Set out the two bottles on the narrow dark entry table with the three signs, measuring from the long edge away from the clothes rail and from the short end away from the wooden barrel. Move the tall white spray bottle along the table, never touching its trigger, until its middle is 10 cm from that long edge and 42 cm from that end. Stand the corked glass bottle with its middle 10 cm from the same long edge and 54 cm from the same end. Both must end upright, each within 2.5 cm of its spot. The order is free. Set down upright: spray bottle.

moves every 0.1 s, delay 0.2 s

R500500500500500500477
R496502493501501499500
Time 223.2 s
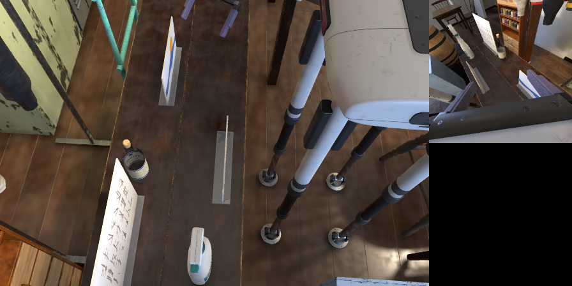C563 R490683430455555430415498553110e558718517

R490505482502503498500
R483508471503505497500
R478511462503506497500
R475513457504507497500e470484476
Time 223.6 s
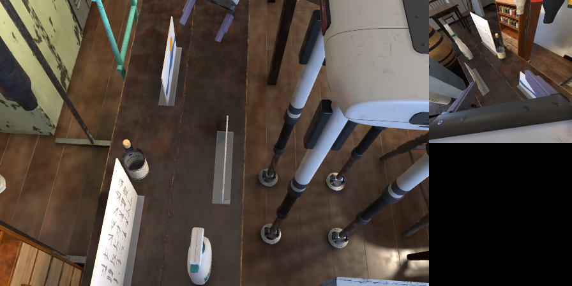C563 R487685425454557432417499555095e555716515

R474514454504508496500e468484471
R474515453503508496500e469484468
R474515453503508497500e471485466
R474515453503509498500e473487463
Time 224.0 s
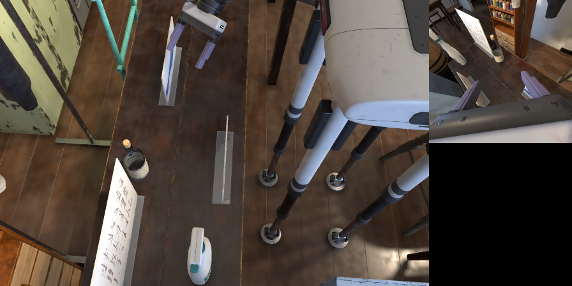C563 R476690406451564440423501564087e543708506

R474515453502509499500
R474515453502509499500
R474515453502509499500
R474514456501507499500
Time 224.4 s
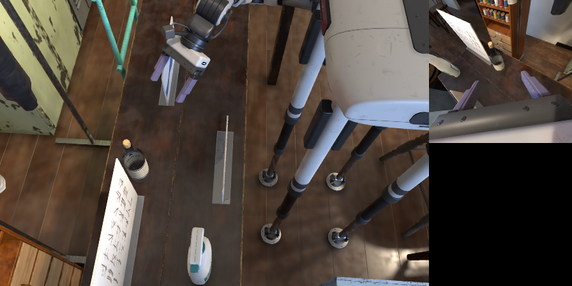C563 R465697386447568449431501573087e531702490

R475514462501506500500
R478513471500504500500
R482510479500502500500
R487506489
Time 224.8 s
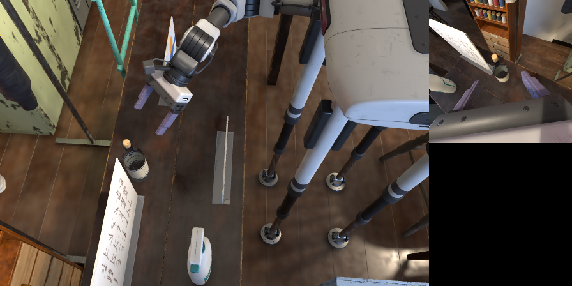C563 R454703368443570456439500579087e523697472

R494503496
hold
R500500500
hold
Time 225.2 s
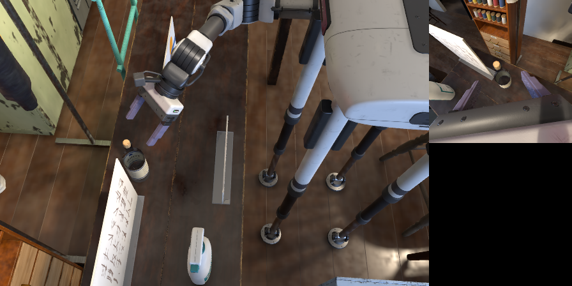C563 R450706364443570457440500580087e522697465

R498507497
R493517494e500512493
R489528490
R487535488
R486538488
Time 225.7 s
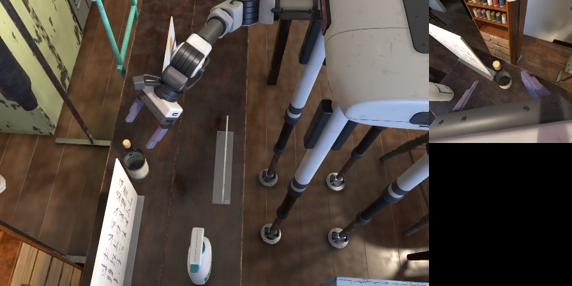C563 R448709363443570457440500580087e522699464

R487539488
R488535490
R490528492
R492521494
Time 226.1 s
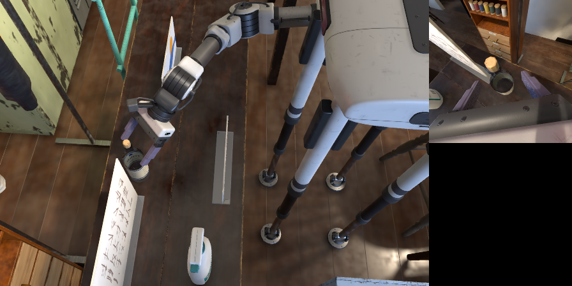C563 R443725358443570457440500580087e522706458

R494515496
R497509497
hold
hold
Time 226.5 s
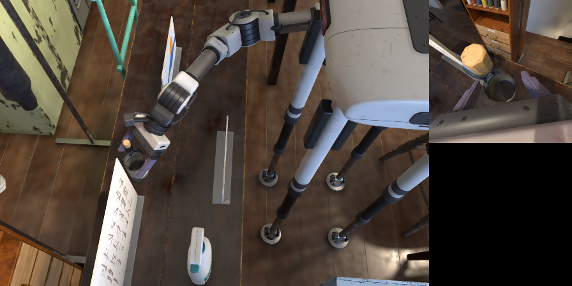C563 R439735355443570457439500580087e522710454

R500500500499500500460
R500500500499500500460
R500500501500500500460
hold
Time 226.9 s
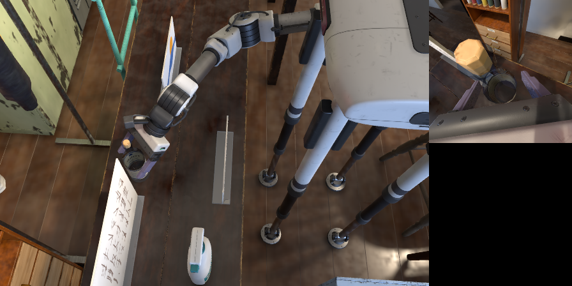C563 R439736354443570456439500580087e522710454

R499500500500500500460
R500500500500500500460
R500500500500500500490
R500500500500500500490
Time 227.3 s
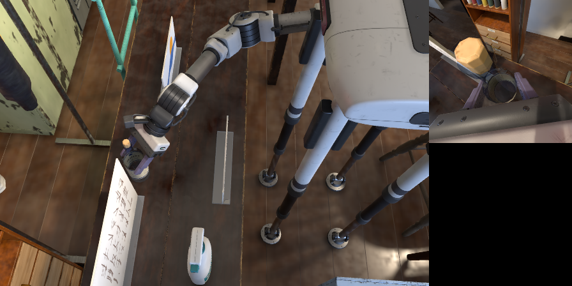C563 R439736354443570456439500580060e522710454

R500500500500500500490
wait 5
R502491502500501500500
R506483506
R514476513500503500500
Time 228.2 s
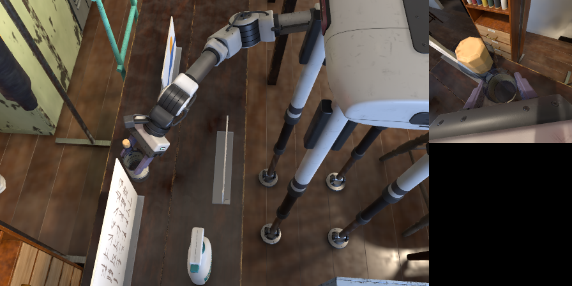C563 R439736354443570457440500580059e522710454

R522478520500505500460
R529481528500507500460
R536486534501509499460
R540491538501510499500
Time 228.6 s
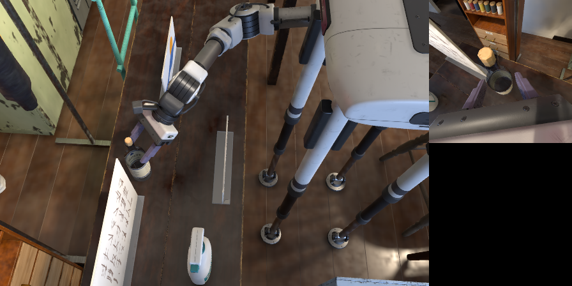C563 R446726361440569460444500583062e522708461

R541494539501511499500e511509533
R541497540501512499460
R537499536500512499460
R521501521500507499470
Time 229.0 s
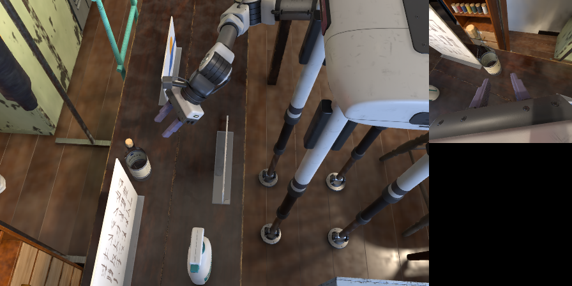C563 R463722377434569469458500591037e526710476

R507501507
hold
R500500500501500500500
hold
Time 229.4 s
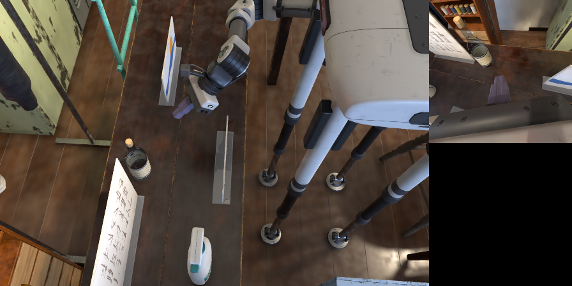C563 R471721385433569475466501594000e530712483

hold
R495502492499496501540
R489504483498491503540
R484506475497488505540
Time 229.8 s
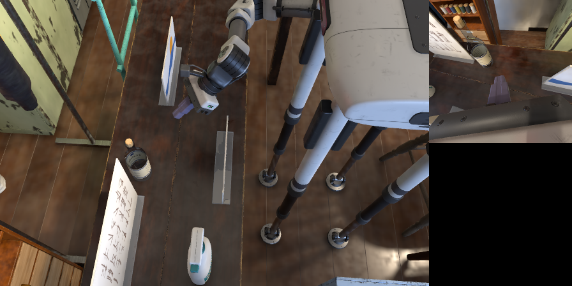C563 R470721385432569475465500594000e529712483

R481507471496486506540
R479508472496486507540
R479508475496489506540
R481508480497493504540
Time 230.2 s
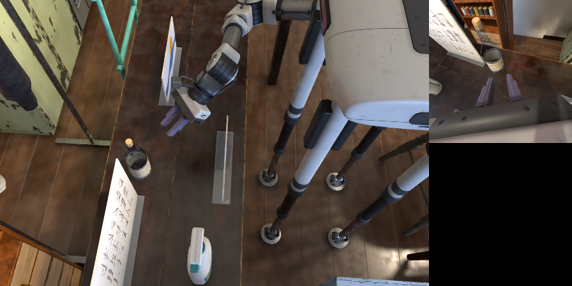C563 R463724374434563460448500586034e529714480

R484508485499497502531
R490505493
hold
hold
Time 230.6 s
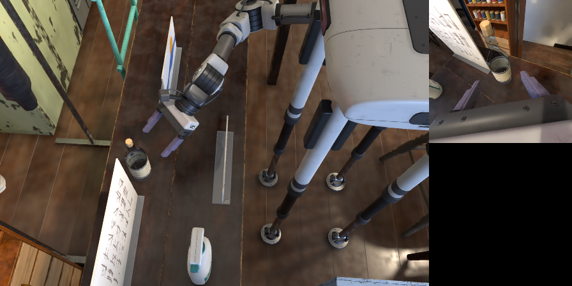C563 R455728366435559453441500581087e528716475

hold
R491507493
R482513487
R477519482
R475522482
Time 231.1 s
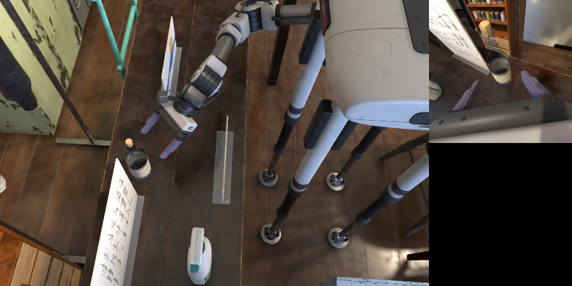C563 R454729365434559452441500581087e527717473

R477521483
R481517486
R487511490
R491507493
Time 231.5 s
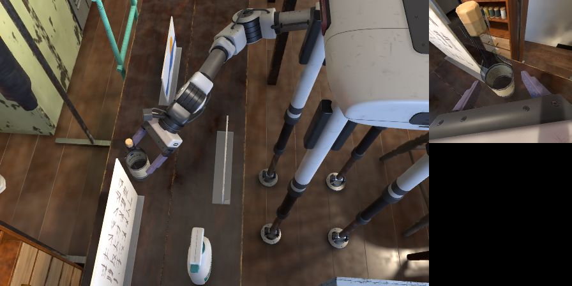C563 R443738357435559453441500581087e525718464

R495504497
R499501499499499500500
hold
R500500500500500500500
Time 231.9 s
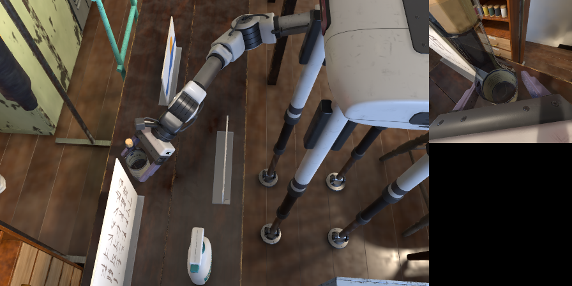C563 R439742354435559452441500581087e525718459

R500500500500500500460
R500500500500500500460
R500500500500500500460
hold
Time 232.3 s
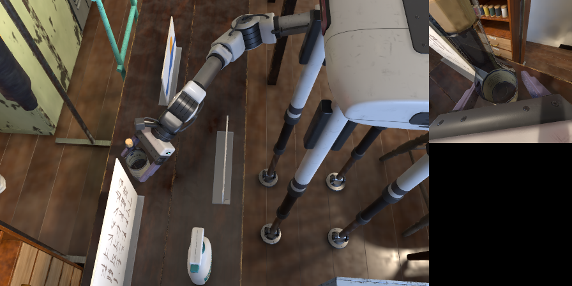C563 R439742354435559452440500580087e525718459

R500500500500500500460
R500500501500500500460
R500500501500500500490
R500500501500500500490
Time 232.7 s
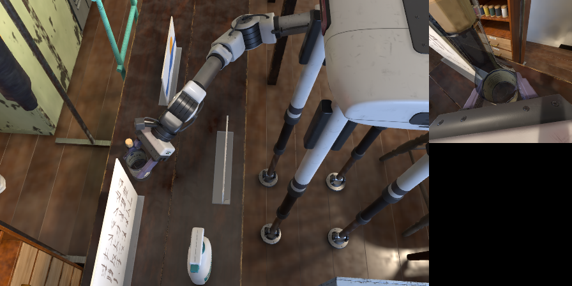C563 R439742354435559452440500580060e525718459

R500500500500500500490
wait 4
R501494502
R504487504500501500500
R509480508
R513480511
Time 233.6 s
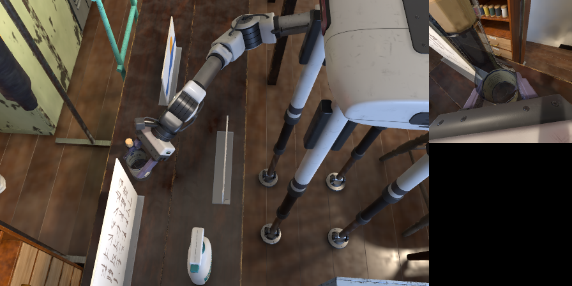C563 R439741354435559452440500580060e525718460

R509487509
hold
hold
hold
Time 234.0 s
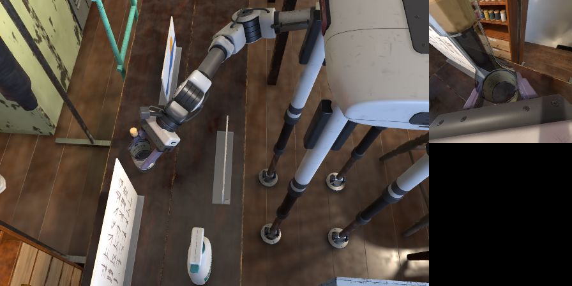C563 R443734358435559452441500581060e525716464

R508494507500501500500
R516490516500502500500
R524489524500502500500
R530491529500503500500
